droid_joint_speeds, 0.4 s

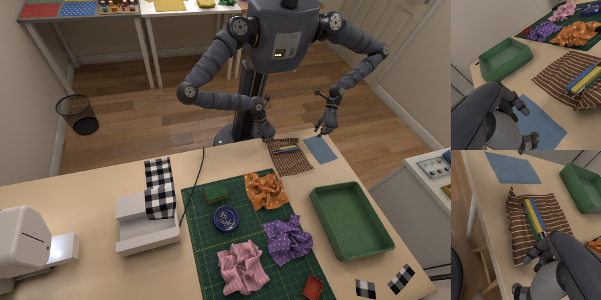R joints 52 52 -98 130 25 -56 54, 325 -107 786, -14 -5 -99, 75 65 -14, 20, tips 15 22 124, 15 72 125, 6 44 74, -10 40 66, -22 39 59. L joints 43 68 -88 131 4 -41 82, 390 166 828, 7 -25 -97, -95 29 -15, 16, tips 15 -24 124, 15 -68 125, 6 -43 74, -10 -40 66, -22 -39 60. Torso joints 710. Base. Camera 954 -574 1677, -54 23 -81, 28 96 8

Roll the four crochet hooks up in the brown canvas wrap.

[-0.23, 0.04, 0.20, 0.09, -0.25, -0.10, 0.54, 0.86, 0.000, 0.020, -0.003, 0.001, -0.019, -0.005, -0.002, 0.000, -0.001, -0.003, 0.000, -0.001, 0.002, 0.001, 0.000, 0.02, -0.20, 0.02, 0.01, 0.17, -0.22, 0.02, 0.96, 0.003, -0.028, -0.006, 0.003, 0.029, -0.007, 0.000, 0.000, -0.007, 0.000, -0.001, -0.006, -0.001, 0.000, -0.004, 0.000, 0.000, 0.000, 0.000]
